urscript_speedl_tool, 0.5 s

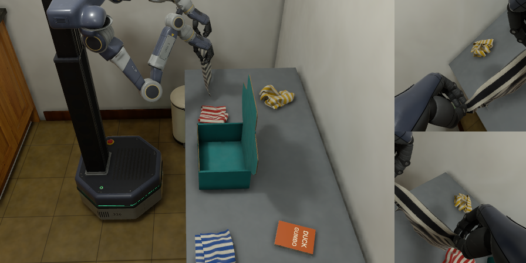R 21 1016 1545, 4 100 1, 99 -4 16, 0, tips 16 44 122, 21 58 124, 4 58 124, -13 54 122, -27 57 109. L 17 1017 1740, 3 100 -1, -99 3 12, 0, tips 16 -43 121, 21 -57 124, 4 -58 124, -12 -55 122, -28 -57 109. Base. Camera 2044, 0 69 72, 100 0 0

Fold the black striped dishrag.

speedl(in_tool([0.015, -0.113, -0.020, 0.00, 0.00, 0.00]), a=5) # right
rq_move(255) # right
set_thumb([0.000, 0.000, 0.000]) # right
set_index([0.000, 0.000, 0.000]) # right
set_middle([0.000, 0.000, 0.000]) # right
set_ring([0.000, 0.000, 0.000]) # right
set_little([0.000, 0.000, 0.000]) # right
speedl(in_tool([0.018, 0.113, -0.021, 0.00, 0.00, 0.00]), a=5) # left
rq_move(255) # left
set_thumb([0.000, 0.000, 0.000]) # left
set_index([0.000, 0.000, 0.000]) # left
set_middle([0.000, 0.000, 0.000]) # left
set_ring([0.000, 0.000, 0.000]) # left
set_little([0.000, 0.000, 0.000]) # left
set_base([0.000, 0.000, 0.000])
